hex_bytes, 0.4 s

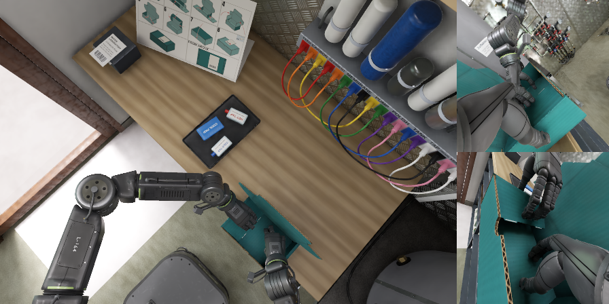R 134 1043 -68, 3 100 4, 1 -4 100, 37, tips 12 14 104, 20 64 105, 6 64 105, -8 34 55, -18 33 50. L 39 999 4, 14 99 -3, -70 13 70, 58, tips 13 -4 104, 18 -75 105, 4 -75 105, -10 -75 102, -23 -76 91. Base. Camera 1059, 0 98 22, 100 0 0

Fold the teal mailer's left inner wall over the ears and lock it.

8008008008008008008927FC7EF7F78008008008008008008008008008008008008098068427C77FB80582D7FE7BA8007FF82D7FF7FE8457FF80183E8007FF85A80E800800800
